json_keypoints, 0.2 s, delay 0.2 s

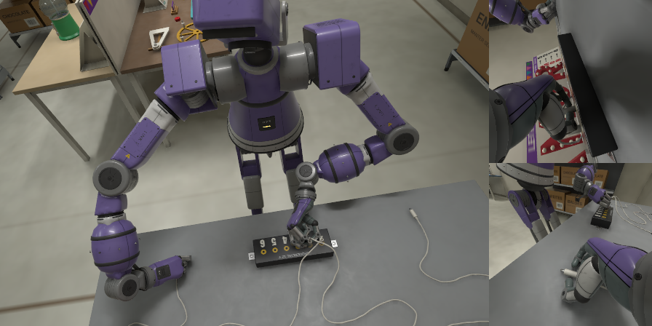R 329 -368 -1, -45 -7 -89, -15 99 0, 16, tips 17 25 107, 17 69 108, 6 44 74, -10 40 66. L 362 71 47, 84 35 -42, -41 91 -7, 3, tips 16 -34 106, 19 -58 109, 6 -45 63, -10 -43 55. Base. Camera 736 -30 941, -64 -6 -77, 9 98 -15
{"right": {"points": [383.5, -359.4, 106.0, 332.0, -385.8, -0.7, 326.8, -350.2, -0.9], "thumb": [16.9, 25.2, 106.6], "index": [17.1, 68.6, 107.5], "middle": [6.4, 43.8, 73.9], "ring": [-10.2, 40.3, 65.9]}, "left": {"points": [261.2, 29.4, 97.1, 357.4, 81.1, 46.2, 366.6, 60.6, 47.7], "thumb": [16.4, -34.1, 106.1], "index": [18.8, -58.3, 108.9], "middle": [6.4, -45.1, 62.5], "ring": [-10.0, -43.1, 55.4]}, "base": [0.0, 0.0, 0.000]}

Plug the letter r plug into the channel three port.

{"right": {"points": [383.2, -358.3, 100.2, 331.1, -380.5, -6.5, 327.0, -353.1, -6.6], "thumb": [17.9, 30.1, 106.6], "index": [17.8, 61.1, 107.4], "middle": [6.4, 43.6, 73.8], "ring": [-10.2, 40.3, 65.2]}, "left": {"points": [251.3, 25.2, 97.3, 345.0, 82.5, 46.1, 359.1, 51.2, 48.3], "thumb": [17.0, -26.8, 107.7], "index": [17.8, -67.8, 107.8], "middle": [6.4, -43.1, 69.5], "ring": [-10.0, -42.1, 60.4]}}
